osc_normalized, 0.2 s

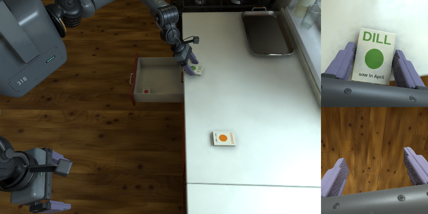R 554 -222 1162, 9 14 -99, 76 -65 -3, 94. L 505 498 881, 54 18 -82, 31 -95 -1, 65. Camera 827 -167 1675, -34 41 -84, 81 59 -4

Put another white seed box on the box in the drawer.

[0.000, 0.000, 0.000, 0.000, 0.000, 0.000, -1.00, 0.000, 0.000, 0.000, 0.000, 0.000, 0.000, -0.31]
